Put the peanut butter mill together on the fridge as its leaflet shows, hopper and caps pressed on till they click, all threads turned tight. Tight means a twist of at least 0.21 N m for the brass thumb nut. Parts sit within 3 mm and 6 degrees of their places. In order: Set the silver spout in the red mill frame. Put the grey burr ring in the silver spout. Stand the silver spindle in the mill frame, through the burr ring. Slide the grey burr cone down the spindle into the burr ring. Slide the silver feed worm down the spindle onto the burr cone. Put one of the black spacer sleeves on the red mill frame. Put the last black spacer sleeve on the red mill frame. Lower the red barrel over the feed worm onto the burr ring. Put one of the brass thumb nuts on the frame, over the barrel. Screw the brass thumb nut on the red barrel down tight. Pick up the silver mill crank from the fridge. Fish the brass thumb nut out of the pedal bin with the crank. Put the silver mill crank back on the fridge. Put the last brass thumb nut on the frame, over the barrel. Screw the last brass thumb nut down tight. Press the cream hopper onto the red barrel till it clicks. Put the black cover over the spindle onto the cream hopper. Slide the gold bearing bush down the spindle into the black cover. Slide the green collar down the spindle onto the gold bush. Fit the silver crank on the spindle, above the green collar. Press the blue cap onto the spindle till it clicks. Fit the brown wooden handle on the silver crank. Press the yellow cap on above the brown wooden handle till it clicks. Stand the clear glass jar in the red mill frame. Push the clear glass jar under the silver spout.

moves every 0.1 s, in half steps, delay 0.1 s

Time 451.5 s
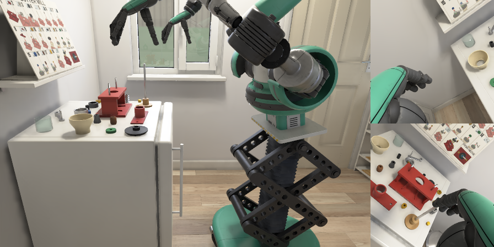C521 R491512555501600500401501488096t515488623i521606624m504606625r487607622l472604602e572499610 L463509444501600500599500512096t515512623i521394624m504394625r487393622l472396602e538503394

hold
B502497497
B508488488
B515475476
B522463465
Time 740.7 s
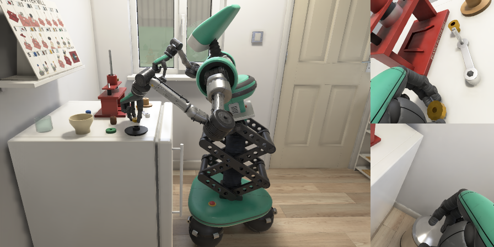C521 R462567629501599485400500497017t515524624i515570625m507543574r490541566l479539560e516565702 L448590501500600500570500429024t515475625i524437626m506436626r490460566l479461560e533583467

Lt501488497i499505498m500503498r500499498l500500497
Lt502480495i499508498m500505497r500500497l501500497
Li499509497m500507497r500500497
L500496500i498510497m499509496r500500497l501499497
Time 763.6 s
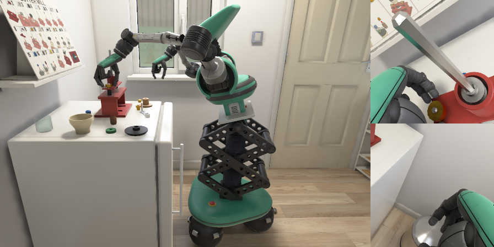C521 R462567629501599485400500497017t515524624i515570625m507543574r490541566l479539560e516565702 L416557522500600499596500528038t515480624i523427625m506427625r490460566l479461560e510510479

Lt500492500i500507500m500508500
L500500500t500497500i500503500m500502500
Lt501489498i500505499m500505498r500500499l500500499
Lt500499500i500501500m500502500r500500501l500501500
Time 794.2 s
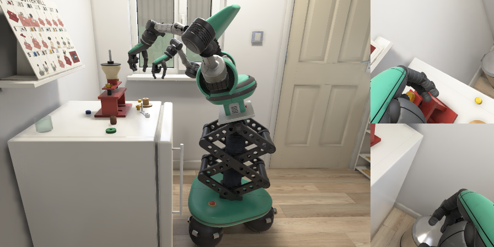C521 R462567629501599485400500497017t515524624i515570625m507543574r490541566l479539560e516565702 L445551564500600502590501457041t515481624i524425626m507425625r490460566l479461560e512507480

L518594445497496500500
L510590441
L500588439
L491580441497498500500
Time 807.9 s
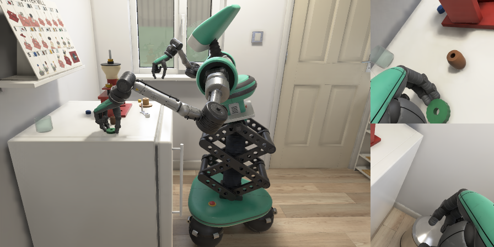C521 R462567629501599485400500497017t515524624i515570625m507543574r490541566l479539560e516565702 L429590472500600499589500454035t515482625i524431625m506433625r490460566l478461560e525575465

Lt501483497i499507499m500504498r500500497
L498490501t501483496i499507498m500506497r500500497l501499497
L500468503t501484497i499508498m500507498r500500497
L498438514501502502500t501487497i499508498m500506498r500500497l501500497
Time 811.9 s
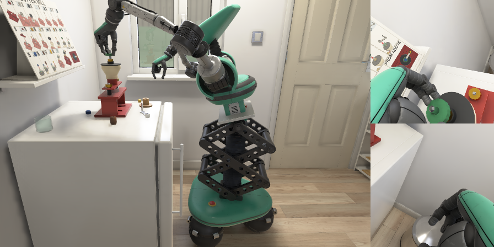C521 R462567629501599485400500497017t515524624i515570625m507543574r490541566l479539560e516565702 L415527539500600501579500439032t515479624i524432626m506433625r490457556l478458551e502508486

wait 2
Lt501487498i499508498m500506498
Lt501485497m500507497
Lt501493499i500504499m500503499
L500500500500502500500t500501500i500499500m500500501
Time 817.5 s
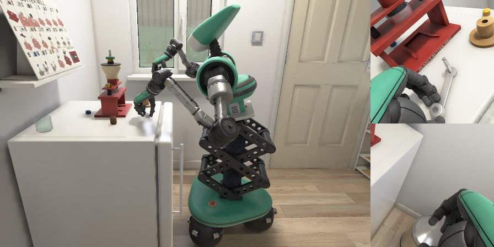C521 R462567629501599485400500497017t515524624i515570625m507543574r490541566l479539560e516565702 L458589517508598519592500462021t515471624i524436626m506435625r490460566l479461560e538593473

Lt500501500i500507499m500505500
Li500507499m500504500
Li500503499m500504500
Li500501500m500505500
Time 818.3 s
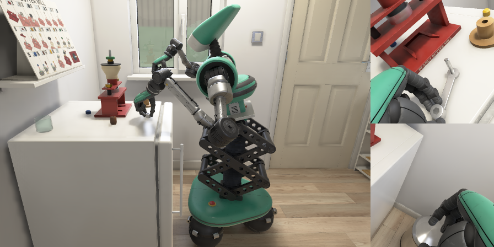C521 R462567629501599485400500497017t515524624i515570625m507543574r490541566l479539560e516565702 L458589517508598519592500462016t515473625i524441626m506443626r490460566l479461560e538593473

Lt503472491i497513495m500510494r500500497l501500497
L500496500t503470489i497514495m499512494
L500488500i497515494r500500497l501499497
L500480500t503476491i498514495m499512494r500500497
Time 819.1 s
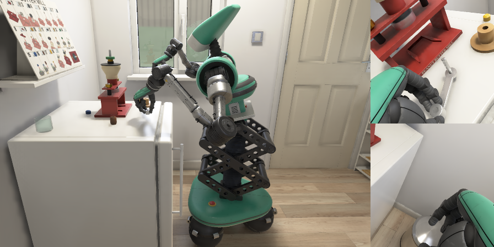C521 R462567629501599485400500497017t515524624i515570625m507543574r490541566l479539560e516565702 L458585517508598519592500462013t515470624i524442625m505443625r490460560l479460554e536591472

hold
Lt501481494r500499498l500499498
L498494501
L492474506
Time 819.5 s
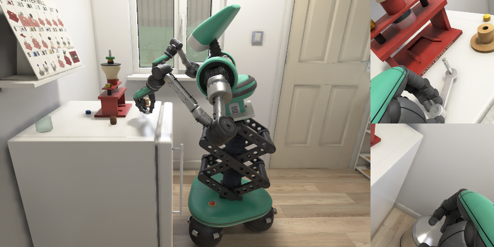C521 R462567629501599485400500497017t515524624i515570625m507543574r490541566l479539560e516565702 L458584517508598519592500462012t515470624i524442626m505443625r490459557l478459552e536591471

L483450511r500499499l500499499
L477422516
L471402518
L471390521r499499499
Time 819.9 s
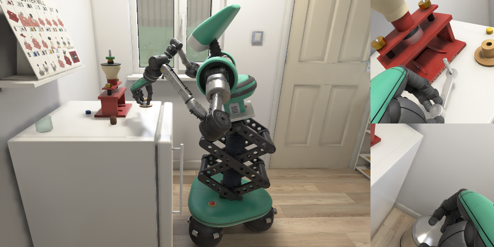C521 R462567629501599485400500497017t515524624i515570625m507543574r490541566l479539560e516565702 L454571520508598519592500461012t515470624i524442626m505443625r490458557l478458551e526578466

L472386520t502479493i497512495
L472386520t502477492i497513495m500511495
L472386520t503474491i497515494m500512494
L469386519503508500500t503473489i497515493m500513493
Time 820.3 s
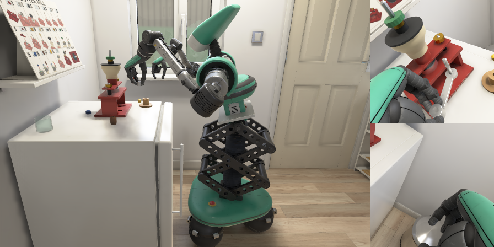C521 R462567629501599485400500497017t515524624i515570625m507543574r490541566l479539560e516565702 L448548524508598518592500461012t515470624i524442626m505443625r489457556l478458551e519550462

L465386520502516503500e491366520
L458390521502524503500e482376535
L449396525502528503500
L436404528504530505500
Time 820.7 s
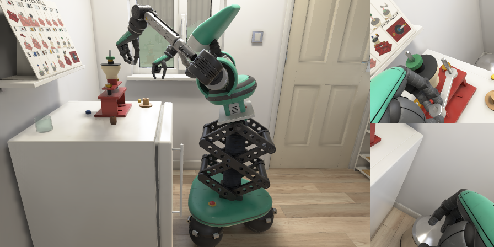C521 R462567629501599485400500497017t515524624i515570625m507543574r490541566l479539560e516565702 L440526528510598518585501448012t515469624i524442625m505443625r489457556l478458551e516524469

L424416530504528505500
L410440531504528505500
L398464532504528505500
L403490529504526505500e408486581
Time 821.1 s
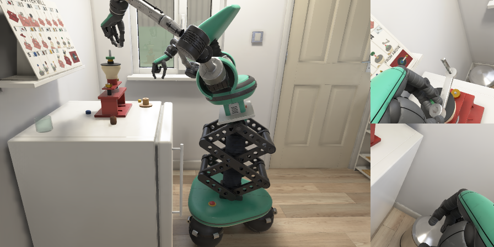C521 R462567629501599486400500497017t515524624i515570625m507543574r490541566l479539560e516565702 L420512536511598518571505430012t515469624i524442625m505443625r489457556l478458551e502508486

L421504522502520503500e418508567
L453510509501510502500e449514538
L483504501
L500498497501500502500t502477492i497514494m500512494
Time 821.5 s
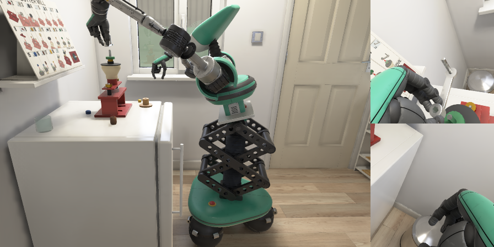C521 R461567629501599485400500497017t515524624i515570625m507543574r490541566l479539560e516565702 L411514538512598518566506425012t515469624i524442625m505443625r489457556l478458551e491509495

Lt501482495i497512496m501509496
hold
L507506502498502501500
L522512505497504505500t502480494
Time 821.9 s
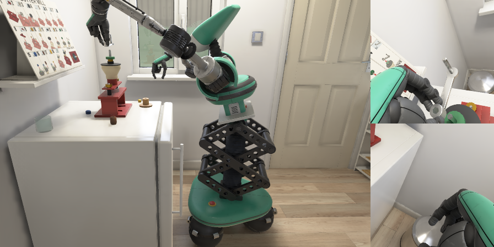C521 R462567629501599485400500497017t515524624i515570625m507543574r490541566l479539560e516565702 L412514538512598518566506425013t515471624i524443626m507443625r489457556l478458551e491510494

L528514506496504508500
L518510504
L502508503
L494508502
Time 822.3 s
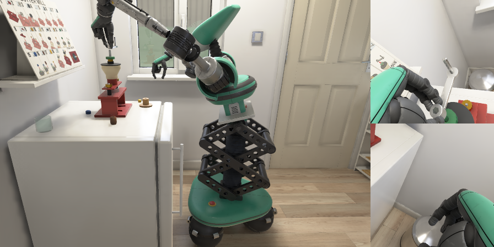C521 R462567629501599485400500497017t515524624i515570625m507543574r490541566l479539560e516565702 L415516539508598516564508423013t515471624i524443626m507443625r489457556l478458551e494511489

L496510501
L500508500
L502512499
L502520499500498500500
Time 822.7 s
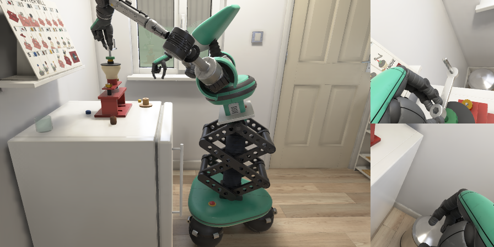C521 R462567629501599485400500497017t515524624i515570625m507543574r490541566l479539560e516565702 L414518539508598516564507423013t515471624i524443626m507443625r489457556l478458551e494512489

L500530500
L502532499502496499500
L502524499502496499500
hold
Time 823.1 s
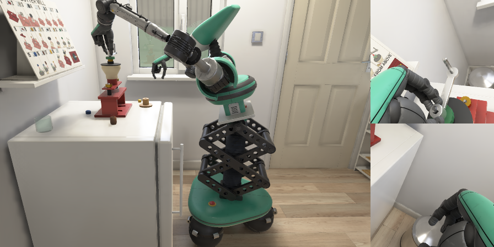C521 R462567629501599485400500497017t515524624i515570625m507543574r490541566l479539560e516565702 L415524539509598517566507425013t515470624i524442626m507443625r489457556l478458551e496514485

L500502500
hold
hold
Lt502484495i498509496m499508496
Lt501495499i499503499m500503499
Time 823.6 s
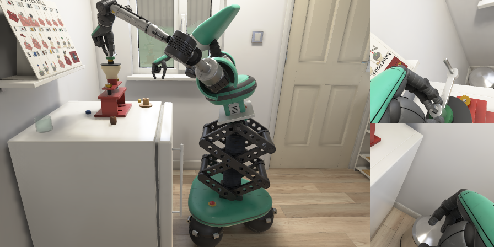C521 R462567629501599485400500497017t515524624i515570625m507543574r490541566l479539560e516565702 L415525539508598517566507425013t515470624i524442626m507443625r489457556l478458551e496514485

Lt500501500i500499500m500499500
Lt500501500i500499500m500498500
Lt499502500i500498500m500498500
Lt500502500i500498500m500498500
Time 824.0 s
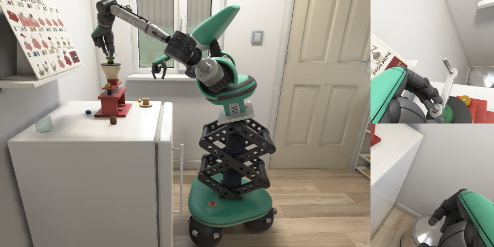C521 R462567629501599485400500497017t515524624i515570625m507543574r490541566l479539560e516565702 L414525539509598517566507425017t515472625i525440626m506441625r489457556l478458551e496514485

Lt500505500i500493500m500493500r500501501l500501501
L502494499t500509499i500485499m500485499r500501502l501502504
L502474499t500509500i499483499m500486500r500502506l500501503
L500454500t500505500i499491500m500491500r500501504l501502505
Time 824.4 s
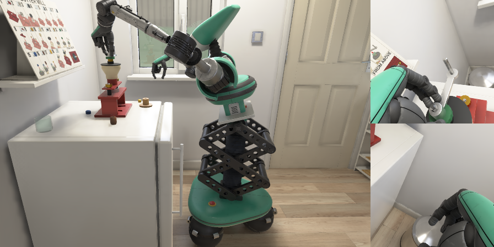C521 R462567629501599485400500497017t515524624i515570625m507543574r490541566l479539560e516565702 L415524539509598517566507425033t515478624i524430625m506431625r490458558l478459553e496514486

L496446501t500501500i499498500r501502504l500500503
L488452497r501502503l500500503
L469472486r500501503l500500502
L447498475i500501500r500500502
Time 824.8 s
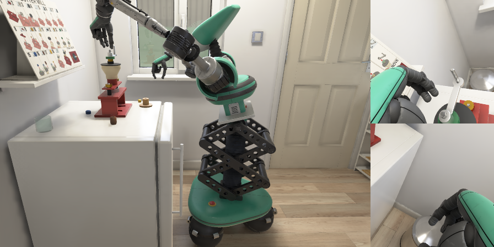C521 R462567629501599485400500497017t515524624i515570625m507543574r490541566l479539560e516565702 L413515538509598517566507425041t515481624i523425625m506425625r490461563l478460557e492510493

L433532467r500499503l501501502e450520543
L428560460r500499502e451534534
L439584459
L453596460
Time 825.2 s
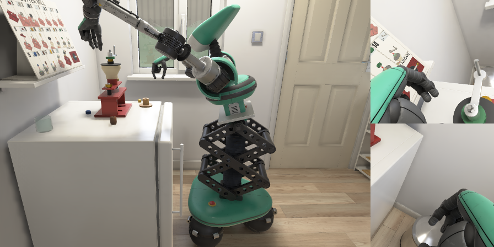C521 R462567629501599485400500497017t515524624i515570625m507543574r490541566l479539560e516565702 L400522532509598517566507425041t515481624i523426625m506425625r490460566l479461559e483515500

L471604464
L484608470498500501500
L494612479495506504500
L499614486489512506500
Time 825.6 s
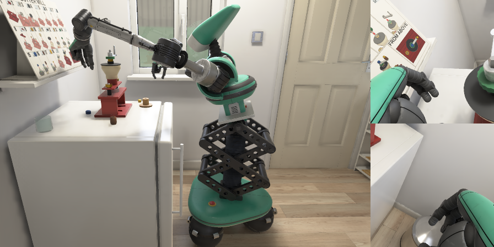C521 R462567629501599485400500497017t515524624i515570625m507543574r490541566l479539560e516565702 L394543525509598516566507425041t515481624i523426625m506425625r490460566l479461559e483524492

L499614493488518507500
L497612500486520508500
L489610509489520509500
L478604515489518509500
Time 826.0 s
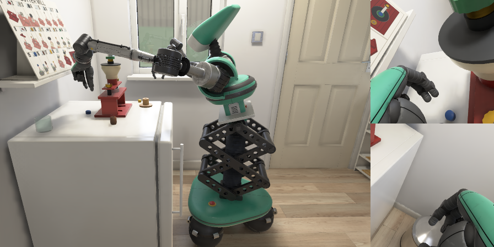C521 R462567629501599485400500497017t515524624i515570625m507543574r490541566l479539560e516565702 L394566524505600507555503417041t515481624i523426625m506425625r490460566l479461559e483531488

L469586519491514507500
L465562520491512507500
L477532516
hold
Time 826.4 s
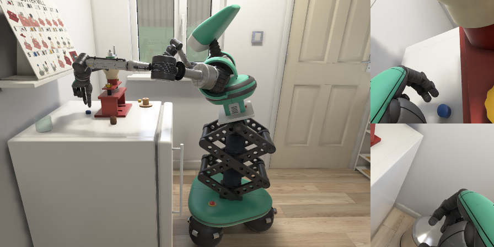C521 R461567629501599485400500497017t515524624i515570625m507543574r490541566l479539560e516565702 L387583527501600500546500411041t515481624i523426625m506425625r490460566l479461559e478536493

hold
hold
hold
L500514500t500499500m500501500
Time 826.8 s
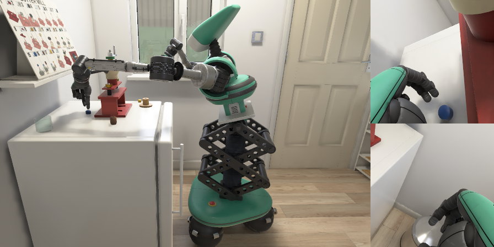C521 R462567629501599485400500497017t515524624i515570625m507543574r490541566l479539560e516565702 L387583527500600500547500412041t515481624i523426625m506425625r490460566l479461559e478536493

L501528502t501492499i500503500m500504499r500500499l500500499
L501538502t500498500i500502500m500502500r499500500l500500501
L500536500501502502500t500494499i500503499m500503499r500500499l501500500
L500524500t501486497i499508498m500507498r500499498l500500498
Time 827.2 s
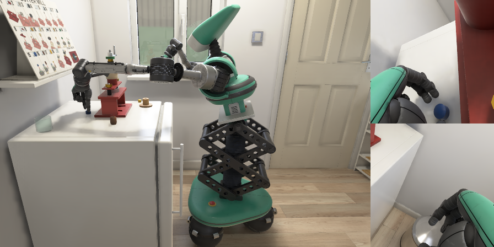C521 R462567629501599485400500497017t515524624i515570625m507543574r490541566l479539560e516565702 L387589528500600500547500412034t515477624i523428625m506428625r490460566l479461559e478538493

Lt500498500i500501500m500501500r501500500l501500500
Lt500505501i500498501m500498501r500500501l500500501
hold
hold
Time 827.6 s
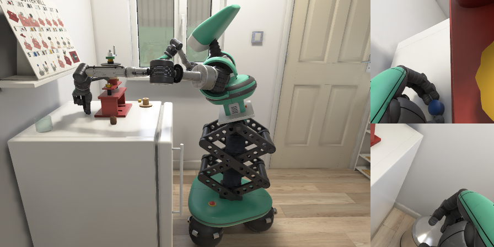C521 R462567629501599485400500497017t515524624i515570625m507543574r490541566l479539560e516565702 L387591528500600501546501411032t515476624i523429625m506429625r490460566l479461560e478539492

L498500501t500503501
L497500505t500502501
Lt499502501
hold
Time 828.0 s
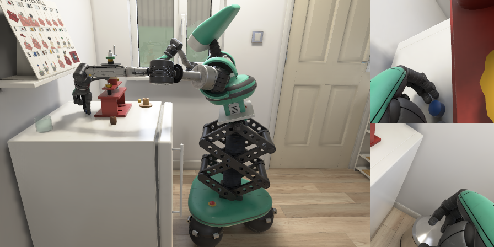C521 R462567629501599485400500497017t515524624i515570625m507543574r490541566l479539560e516565702 L387591528500600500546500411036t515479625i523428625m506428625r490460566l479461560e477539493

hold
Lt499496500i500502500m500502500
Lt500493499i500504500m500505500
hold
Lt500493499i500504500m500505500
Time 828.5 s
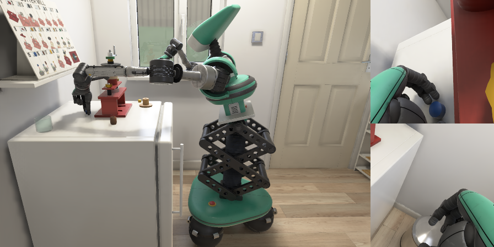C521 R462567629501599485400500497017t515524624i515570625m507543574r490541566l479539560e516565702 L387591528500600500546500411028t515475624i523431625m506432625r490460566l479461560e477539493

Li500504500m500505500
Li500504500m500505500
Lt500497500i500505500m500505500
Lt500497500i500505500m500505500
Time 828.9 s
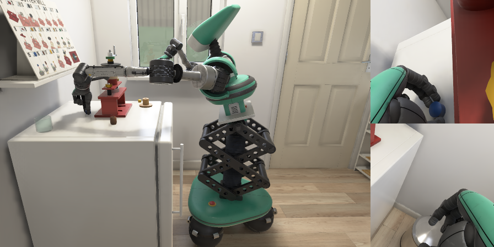C521 R462567629501599485400500497017t515524624i515570625m507543574r490541566l479539560e516565702 L387591528500600500546500411020t515472624i523436625m506437625r490460566l479461560e477539493

Lt500496500i500505500m500502500
Lt500499500i500501500
Lt501491498i500503499m500504498r500500499l500500499
Lt502482494i499507497m499508496r500500497l500500497
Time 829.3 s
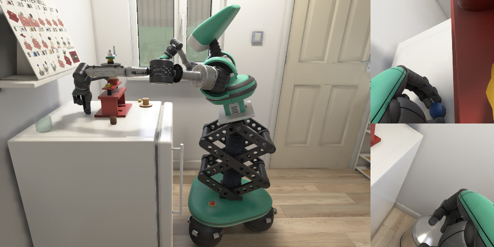C521 R462567629501599485400500497017t515524624i515570625m507543574r490541566l479539560e516565702 L387591528500600500546500411018t515472625i524438626m507439625r490460566l479461560e477539493

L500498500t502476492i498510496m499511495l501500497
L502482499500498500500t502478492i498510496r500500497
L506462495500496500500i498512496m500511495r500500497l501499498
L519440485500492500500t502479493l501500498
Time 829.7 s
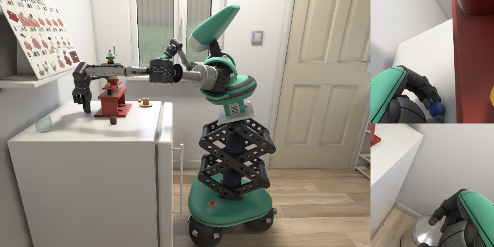C521 R461567629501599485400500497017t515524624i515570625m507543574r490541566l479539560e516565702 L387588528500600500547500412015t516469624i523438625m506440625r490460562l479460557e478537493

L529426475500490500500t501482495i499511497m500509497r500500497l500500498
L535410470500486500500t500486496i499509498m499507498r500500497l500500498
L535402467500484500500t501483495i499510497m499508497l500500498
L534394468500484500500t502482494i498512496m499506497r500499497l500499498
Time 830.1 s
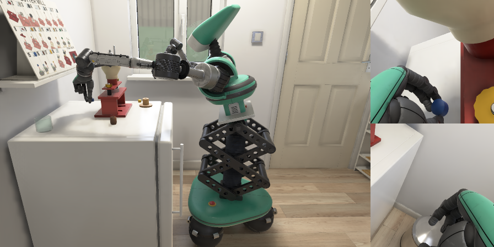C521 R462567629501599485400500497017t515524624i515570625m507543574r490541566l479539560e516565702 L393571522499600500555500416000t516458621i523446624m506447623r490460559l479460554e485531486

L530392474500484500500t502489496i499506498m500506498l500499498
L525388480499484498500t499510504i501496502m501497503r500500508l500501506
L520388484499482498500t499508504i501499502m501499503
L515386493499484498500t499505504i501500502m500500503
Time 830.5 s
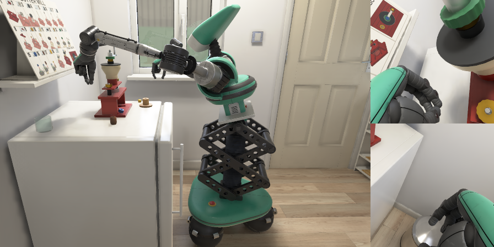C521 R462567629501599485400500497017t515524624i515570625m507543574r490541566l479539560e516565702 L398549518500600500564500423001t515461623i523444625m506446624r491460564l479461557e490523484

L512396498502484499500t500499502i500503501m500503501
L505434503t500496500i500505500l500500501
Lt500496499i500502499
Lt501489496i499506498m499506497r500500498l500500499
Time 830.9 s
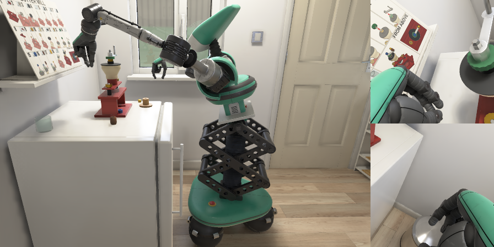C521 R462567629501599485400500497017t515524624i515570625m507543574r490541566l479539560e516565702 L399535518500600501570501428000t515460624i524448625m506449626r490460566l479461560e490518488

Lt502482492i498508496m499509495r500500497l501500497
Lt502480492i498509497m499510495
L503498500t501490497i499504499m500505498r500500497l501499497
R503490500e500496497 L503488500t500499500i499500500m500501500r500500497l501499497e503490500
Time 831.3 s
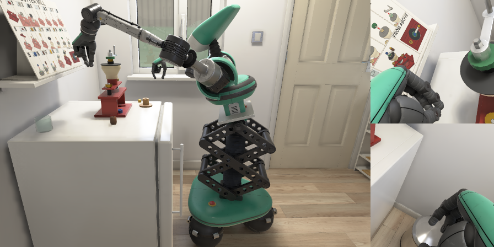C521 R462567629501599485400500497017t515524624i515570625m507543574r490541566l479539560e516565702 L399535518500600501569500428000t516456623i524449625m506451625r491460563l479461557e490518488

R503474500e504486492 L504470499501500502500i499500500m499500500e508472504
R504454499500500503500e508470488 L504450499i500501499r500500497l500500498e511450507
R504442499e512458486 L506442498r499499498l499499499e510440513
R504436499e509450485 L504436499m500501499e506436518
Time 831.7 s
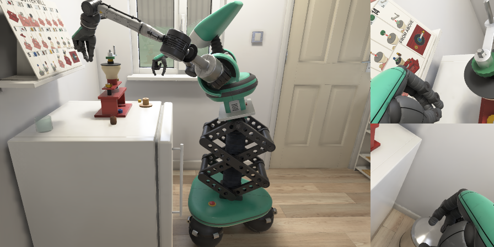C521 R462557629499599485400499497017t515524624i515570625m507543574r490541566l479539560e517560700 L400524517499600501569502428000t515458624i524449625m505450625r490460560l479460554e492509489

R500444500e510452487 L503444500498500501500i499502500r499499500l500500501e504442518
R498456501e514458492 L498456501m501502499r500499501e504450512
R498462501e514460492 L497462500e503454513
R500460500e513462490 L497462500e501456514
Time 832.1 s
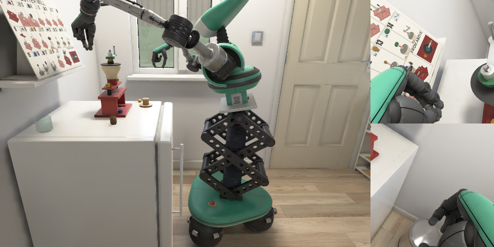C521 R462547629500599485400499497017t515524624i515570625m507543574r490541566l479539560e519551698 L400515517499600501569501428000t515458624i524449626m506450625r490459560l479460555e493498493

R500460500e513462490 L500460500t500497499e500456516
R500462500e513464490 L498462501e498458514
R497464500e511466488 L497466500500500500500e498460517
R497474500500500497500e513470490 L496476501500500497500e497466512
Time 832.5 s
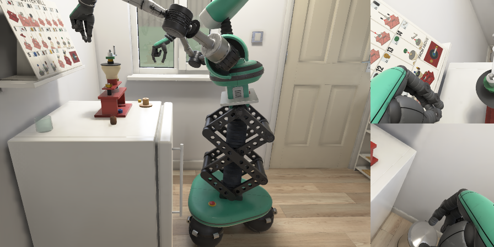C521 R462541629500599485400499497017t515524624i515570625m507543574r490541566l479539560e522544696 L400508518499600501569501428000t515458624i524449626m507450625r490459561l479460555e492490496

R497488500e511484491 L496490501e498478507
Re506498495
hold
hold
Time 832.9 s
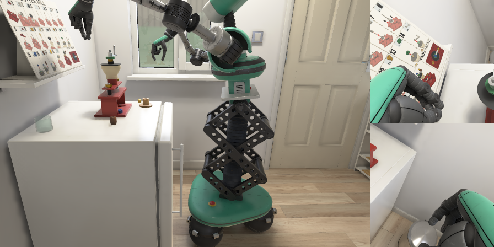C521 R462540629501599485400500496017t515524624i515570625m507543574r490541566l479539560e523542694 L399508518500600501569500428000t515458624i524449626m507450625r490459561l479460555e492487497

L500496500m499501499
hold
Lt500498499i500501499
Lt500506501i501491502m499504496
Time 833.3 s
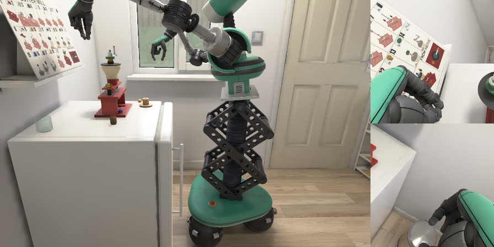C521 R462539629501599485400500496017t515524624i515570625m507543574r490541566l479539560e523542694 L399507518500600501569501428000t515458624i524449626m506450625r490459561l479460555e492487497

Lt499522504i500473504m499512481r500500501l500500501
Lt498536503i495457501m500511463r500501503l500500502
Lt500545499i493458497m501504460r500502504l500500503
Lt501534496i494472495m501495470
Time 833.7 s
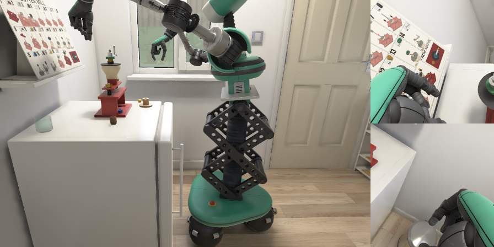C521 R462539629501599485400500496017t515524624i515570625m507543574r490541566l479539560e523542694 L399508518500600501569500428040t514490627i520409628m505462589r490460563l478460557e492487497

Lt501522496i495485496r500500502
Lr500500502l500500501
Lm500499498
Lr500500501
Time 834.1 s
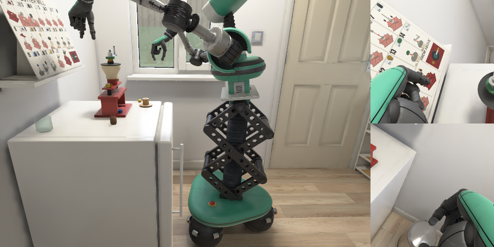C521 R462539629501599485400500496017t515524624i515570625m507543574r490541566l479539560e523542694 L399507518500600501569501428071t515512623i516394624m506457575r490460566l478460558e492487497

L512500493498500501500t500495501i499504501l501501501
L539500482495502504500t500490501i499510501
L569502468492504509500t500485501i500511501
L593506459487508516500t500487500i500512500
